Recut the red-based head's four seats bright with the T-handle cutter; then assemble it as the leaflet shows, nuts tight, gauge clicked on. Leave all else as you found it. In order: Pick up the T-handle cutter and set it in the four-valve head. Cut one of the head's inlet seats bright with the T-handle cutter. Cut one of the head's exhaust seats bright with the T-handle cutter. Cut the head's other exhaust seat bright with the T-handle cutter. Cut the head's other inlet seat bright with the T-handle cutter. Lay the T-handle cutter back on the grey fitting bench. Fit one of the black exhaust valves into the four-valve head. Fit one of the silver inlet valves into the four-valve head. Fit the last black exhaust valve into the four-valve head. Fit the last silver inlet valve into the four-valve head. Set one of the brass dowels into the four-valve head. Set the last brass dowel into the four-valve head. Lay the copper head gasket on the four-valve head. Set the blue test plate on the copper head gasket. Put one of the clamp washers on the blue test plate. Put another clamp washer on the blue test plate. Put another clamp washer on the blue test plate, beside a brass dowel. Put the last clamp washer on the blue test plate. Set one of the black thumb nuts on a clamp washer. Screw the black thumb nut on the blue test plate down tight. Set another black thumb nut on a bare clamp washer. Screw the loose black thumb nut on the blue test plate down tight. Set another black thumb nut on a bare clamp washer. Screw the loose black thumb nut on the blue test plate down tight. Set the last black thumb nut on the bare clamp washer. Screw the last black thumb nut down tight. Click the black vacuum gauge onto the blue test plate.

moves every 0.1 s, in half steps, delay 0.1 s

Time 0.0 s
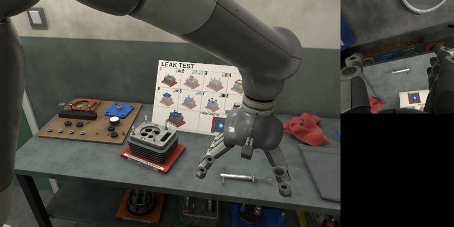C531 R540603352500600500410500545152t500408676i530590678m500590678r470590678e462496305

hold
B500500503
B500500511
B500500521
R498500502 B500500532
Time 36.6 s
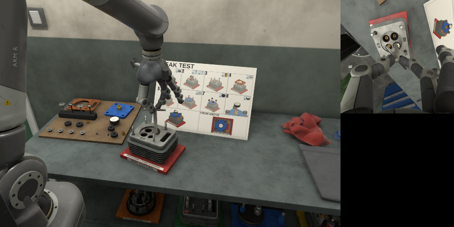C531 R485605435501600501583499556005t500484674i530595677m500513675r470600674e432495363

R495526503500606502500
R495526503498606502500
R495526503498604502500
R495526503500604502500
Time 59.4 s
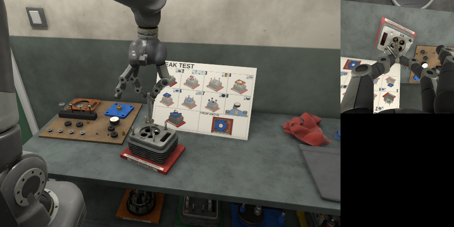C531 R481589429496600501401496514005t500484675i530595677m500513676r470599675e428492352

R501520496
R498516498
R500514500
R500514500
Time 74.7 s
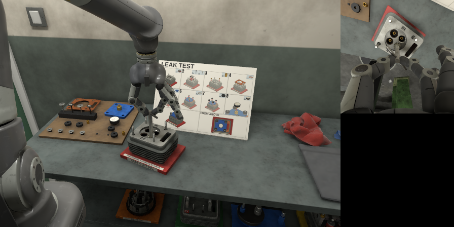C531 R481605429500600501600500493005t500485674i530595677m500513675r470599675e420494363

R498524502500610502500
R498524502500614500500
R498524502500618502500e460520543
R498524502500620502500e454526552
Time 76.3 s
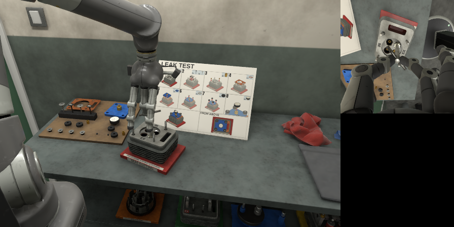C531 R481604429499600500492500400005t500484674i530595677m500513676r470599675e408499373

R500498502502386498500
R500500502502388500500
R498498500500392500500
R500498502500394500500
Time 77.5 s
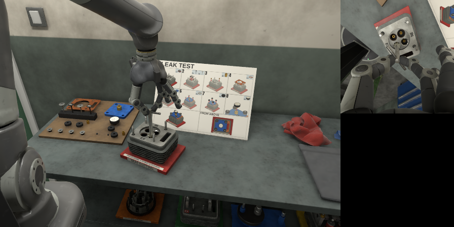C531 R481603429500600500577500564005t500484674i530595677m500513676r470599675e422494360

R498500502500400502500
R498500502500402502500
R498500500500404500500
R498500500498404500500
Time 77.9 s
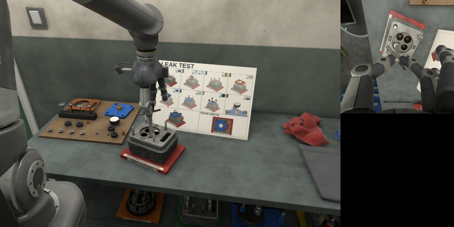C531 R481604429500600501502499600005t500484674i530595677m500513676r470599675e425493358

R498500500498404500500
R498500500500404500500
R498498500500404500500
R498500500498404500500
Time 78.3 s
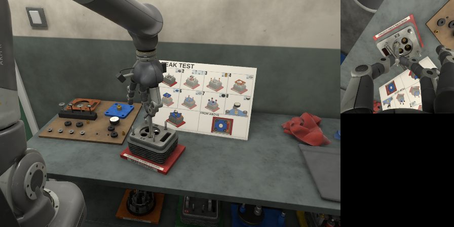C531 R481604429500600501434499575005t500484674i530595677m500513676r470599675e426493357

R498502500498404500500
R498504500498410500500
R500510500500444500500
R500518500500488500500
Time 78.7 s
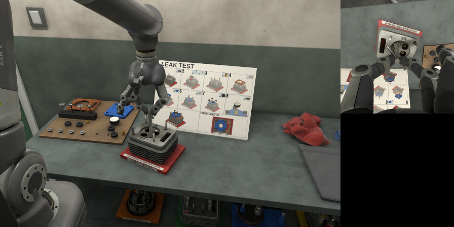C531 R481604429500600500401500517005t500484674i530595677m500513676r470599675e427493357

R498520500498540500500
R498522500498580500500e492504521
R498522500500596502500
R498522500500600502500
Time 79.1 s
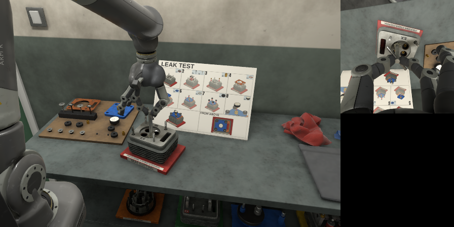C531 R481605429500600501413500550005t500485674i530595677m500513675r470599675e426493359

R498522500498602502500
R496522499498604502500
R496522501498604502500
R498522502498604502500
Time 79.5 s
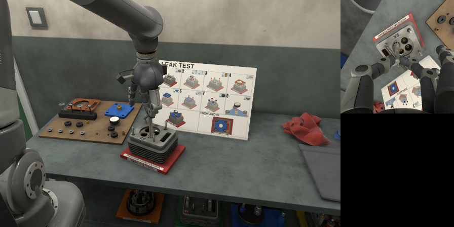C531 R481605429501600501471499596005t500485674i530595677m500513675r470599675e424493360

R496522501498604502500
R496522501500606502500
R498522502500606502500e485508521
R498522502498604502500e483508525
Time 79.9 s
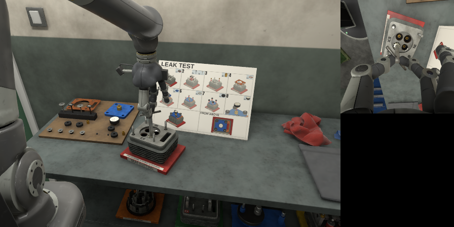C531 R481605429500600501546499589005t500485674i530595677m500513675r470599675e422494361

R496522501498604502500e484508525
R498522502500606502500
R498522502500606502500
R498522502500608502500
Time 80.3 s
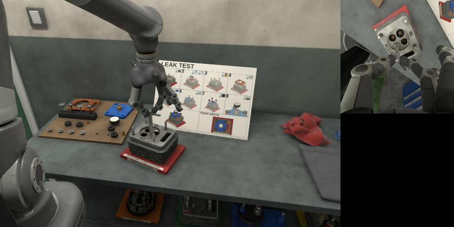C531 R481605429500600501595499531005t500485674i530595677m500513675r470599675e419495364

R498522502500610502500
R498522502500610502500e470514537
R498522502498612502500
R498522502498616502500
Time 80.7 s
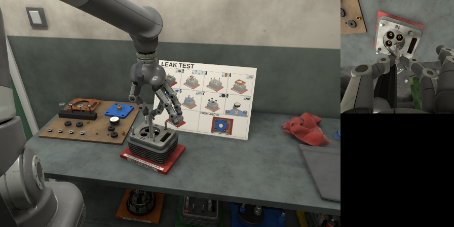C531 R481605429500600501588500452005t500485674i530595677m500513675r470599675e413497369

R498522502500620500500
R498522502500620500500
R498522502500620502500
R498522502500620502500
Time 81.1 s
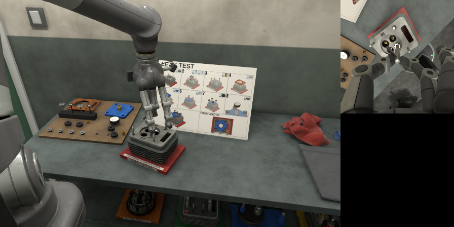C531 R481605429501600500530500405005t500485674i530595677m500513675r470599675e406500375

R498522500500590500500
R498522502500540500500
hold
R498522500500504500500
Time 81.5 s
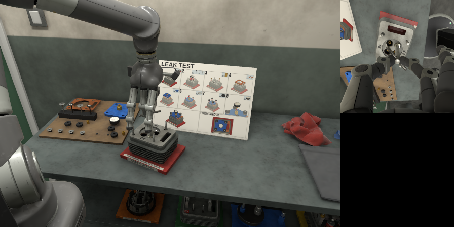C531 R481605429500600500470500405005t500485674i530595677m500513675r470599675e398507384

hold
hold
R498510502
R498494502
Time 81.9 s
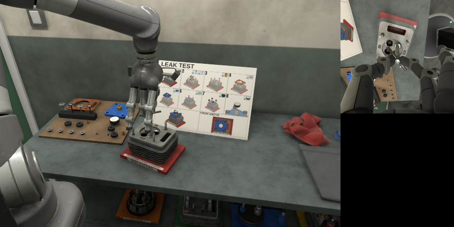C531 R481605429500600500469500405005t500485674i530595677m500513675r470599675e398507384

R498476500500472500500
R498456500500424500500
R500446500502392500500
R502450500502384500500
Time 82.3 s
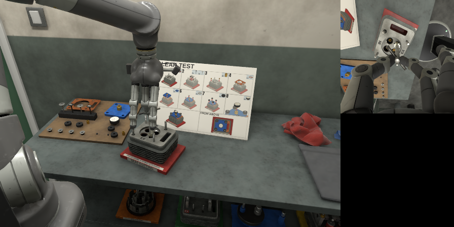C531 R481599429500600500507500400005t500484675i530595677m500513676r470599675e405499373

R502460502500386500500
R500466502500388500500
R500472500500390500500
R500478498500394500500
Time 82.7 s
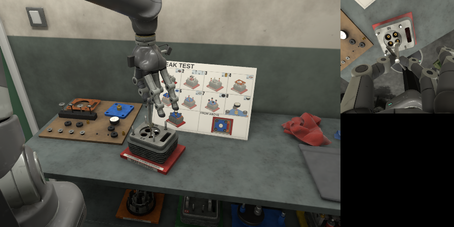C531 R481592429500600500575500433005t500484675i530595677m500513676r470599675e413494363

R500484500500396500500
R500488500500398502500
R500492500500400502500
R498496502500400500500
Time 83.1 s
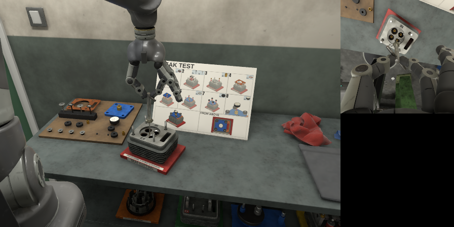C531 R481588429500600500599500517005t500484675i530595677m500513676r470599675e420493356

R493496503500400498500
R489498504500398498500
R488500508500396500500
R486500509500396500500
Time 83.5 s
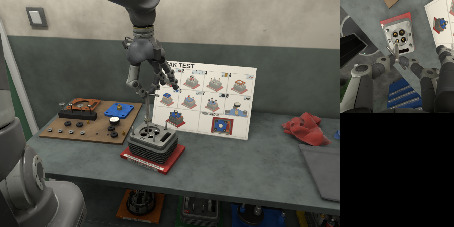C531 R479587430501600500558499581005t500484675i530595677m500513676r470599675e421492354

R484500509502398498500
R484498507502400498500
R486498507502402500500
R488500510502404500500
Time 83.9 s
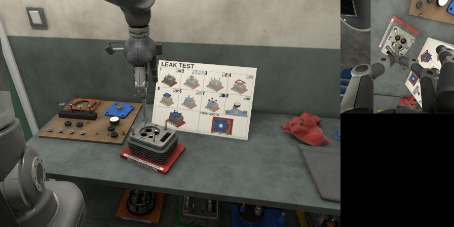C531 R476587432500600502484498599005t500484675i530595677m500513676r470599675e422492351

R491500506502406500500
R495498503500406500500
R497498504500406500500
R500500502500408500500
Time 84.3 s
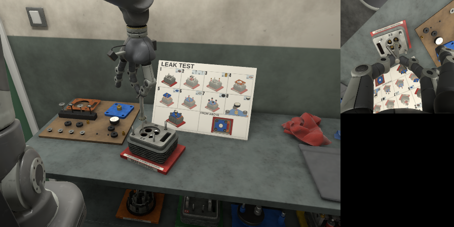C531 R474587433498600503422497563005t500484675i530595677m500513676r470599675e423492352

R500500500500410500500
R500500500500438500500
hold
hold
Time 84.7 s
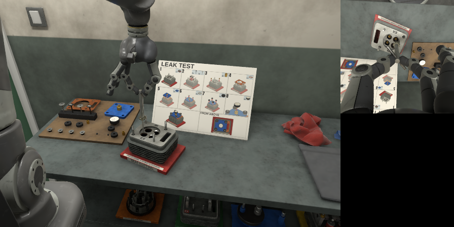C531 R474587433497600501401497514005t500484675i530595677m500513676r470599675e423492353

R500498500500500500500
hold
hold
R501510496
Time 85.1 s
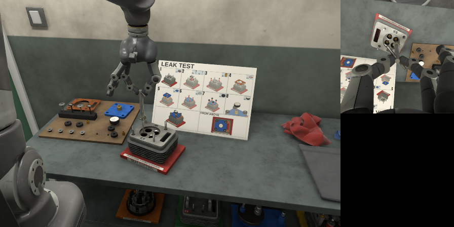C531 R474587433497600501401497514005t500484675i530595677m500513676r470599675e423492353

R499520494
R501522496e494502509
R500520500
R500516502
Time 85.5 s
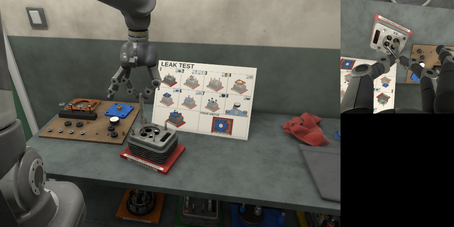C531 R474591432497600501401497514005t500484675i530595677m500513676r470599675e422492355

R500512498
R500512498
R500512500
hold
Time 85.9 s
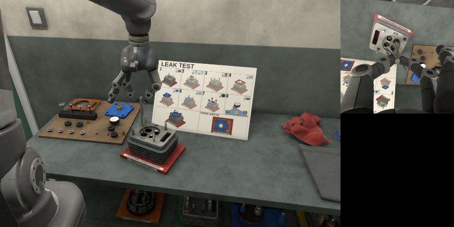C531 R474593432497600502401497514005t500485674i530595677m500513676r470599675e422492355

hold
hold
R498506500
R500504502498500500500
R502502511492498500500
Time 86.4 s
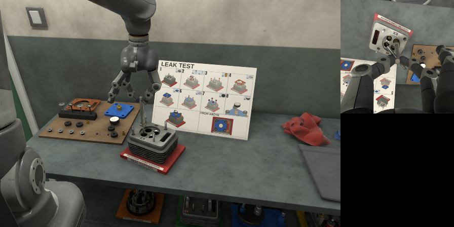C531 R474593433497600502401497514005t500485674i530595677m500513676r470599675e422492355

R504504519487498503500
R512504509494500507500
R517502485508502512500
R509502469517500506500
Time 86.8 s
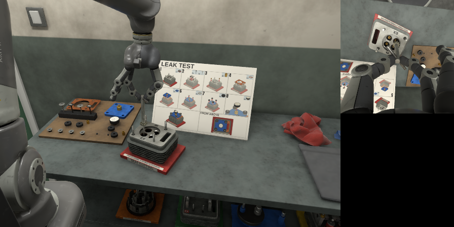C531 R476593434492600499401492514005t500485674i530595677m500513676r470599675e423494361

R492504470517500495500
R475504484509500486500
R469504500500502482500
R478504518491500486500
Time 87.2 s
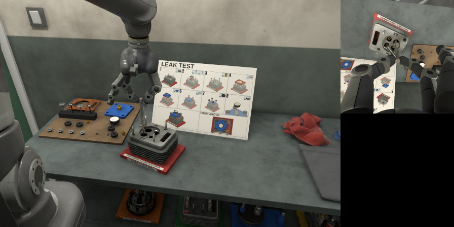C531 R474593430498600507401497513005t500485674i530595677m500513676r470599675e423491349

R490504529483500494500
R508504528483500505500
R521504519487500512500
R517504495500500510500
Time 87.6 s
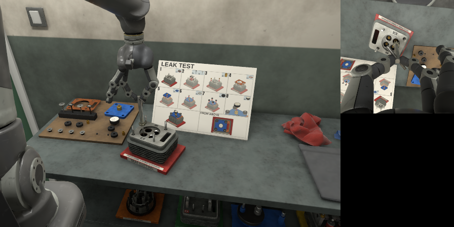C531 R474593435498600495401499514005t500485674i530595677m500513676r470599675e421494361

R504506480512500502500
R498508479
R497510493504500499500
R501512504
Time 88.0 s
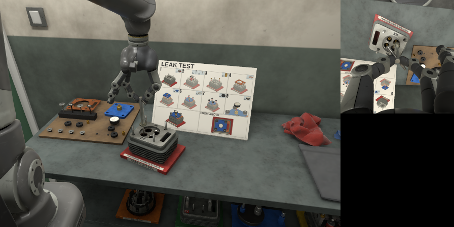C531 R474593432497600501401497514005t500485674i530595677m500513676r470599675e422493356

hold
hold
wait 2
R498510498
R500508500
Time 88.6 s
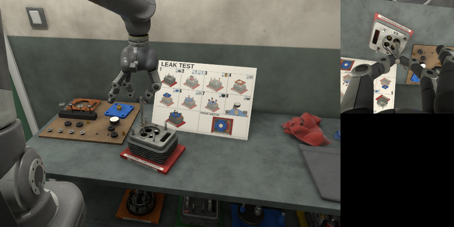C531 R474593433497600502401497514005t500485674i530595677m500513676r470599675e422492355

R500506500
R502504498
R500502498
R496500501
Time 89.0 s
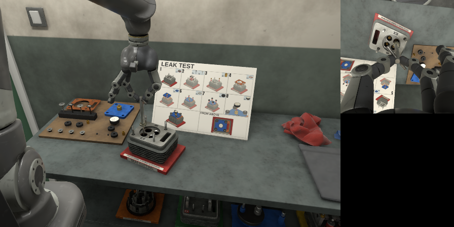C531 R474593432497600501401497514005t500485674i530595677m500513676r470599675e423492355

R498502502
R502500502
R504498503
hold
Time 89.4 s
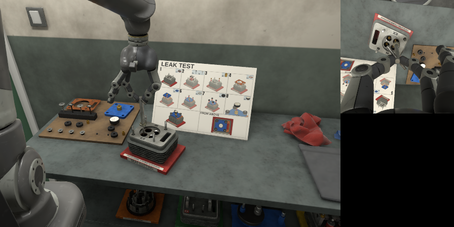C531 R474593433497600501401497514005t500485674i530595677m500513676r470599675e422493355

R502498500t500533481m500450464
hold
R502500500
R502504500
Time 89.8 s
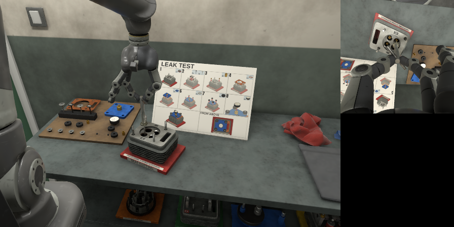C531 R474593433497600501401497514005t500485674i530595677m500513676r470599675e422493355

R500506500
hold
R498506498
hold
R499502496
